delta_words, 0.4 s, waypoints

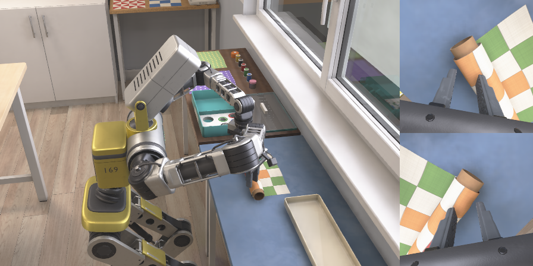R 180 989 1195, 1 100 0, -61 1 -79, 31. L 158 990 1382, 1 100 0, 80 -1 -60, 31. Base. Camera 1045, 0 55 84, 100 1 0

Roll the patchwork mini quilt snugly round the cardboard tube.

R right 46 down 3 away 5 tipaway 0 L right 46 down 1 away 6 tipaway 0 open 1 B500500500
